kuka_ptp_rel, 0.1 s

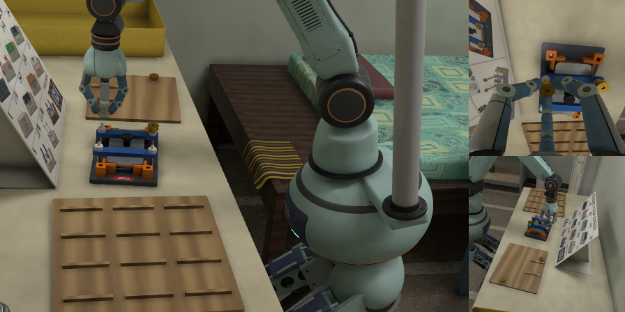R joints 15 16 97 3 55 -163, 459 -129 97, 0 -1 -100, -83 56 -1, 19, tips 0 -17 147, 15 9 146, -16 10 146. Torso joints 152. Base. Camera 607 1414 837, -25 -85 -47, -97 23 11

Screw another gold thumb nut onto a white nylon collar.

PTP_REL {A1 -0.19, A2 0.34, A3 -0.16, A4 0.04, A5 0.03, A6 -0.35}
GRIP(5.0)
